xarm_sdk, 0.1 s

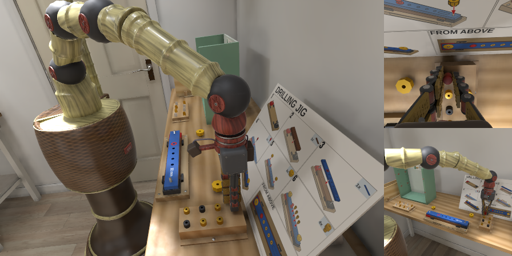R 720 -329 56, 0 0 -100, 30 -95 0, 15. Base. Camera 777 -727 488, -29 83 -47, 96 26 -12
arm.set_servo_cartesian([720.4, -329.1, 56.3, -179.8, 0.2, 17.4])
arm.set_gripper_position(98)
base.move(0.0, 0.0, 0.0)

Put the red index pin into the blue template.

arm.set_servo_cartesian([721.2, -329.1, 65.0, -179.8, 0.2, 17.4])
arm.set_gripper_position(56)
base.move(-0.1, 0.1, 0.0)
